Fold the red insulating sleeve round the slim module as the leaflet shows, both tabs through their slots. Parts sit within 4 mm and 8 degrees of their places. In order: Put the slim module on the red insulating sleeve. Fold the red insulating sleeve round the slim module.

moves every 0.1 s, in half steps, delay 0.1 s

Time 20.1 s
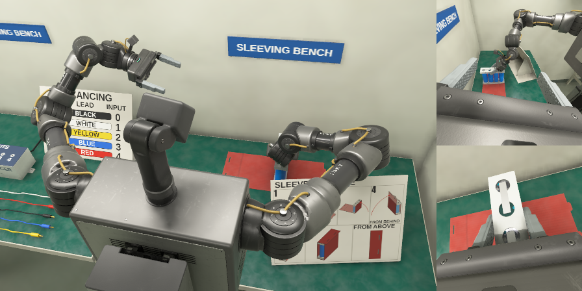C546 R543761496515570570598500478049e588685424 L449671497591524467462517409110e351686475

hold
hold
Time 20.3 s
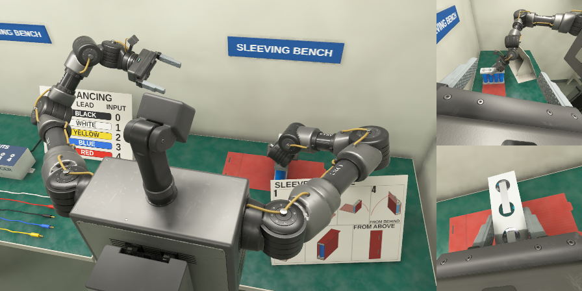C546 R543761496515570570598500478049e587685424 L449671496591524467462517409110e351686475

hold
hold
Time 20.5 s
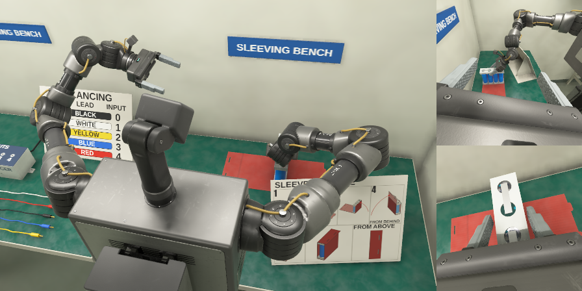C546 R543760496515569570598500478062e587685424 L449670496591524467462517409110e351686475

hold
hold
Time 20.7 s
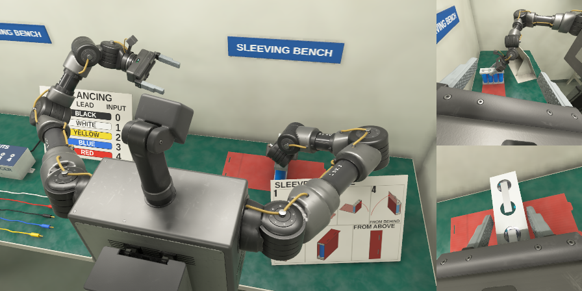C546 R543760496515570570598500478062e587685424 L449671496591524467462517409110e351686475

hold
hold
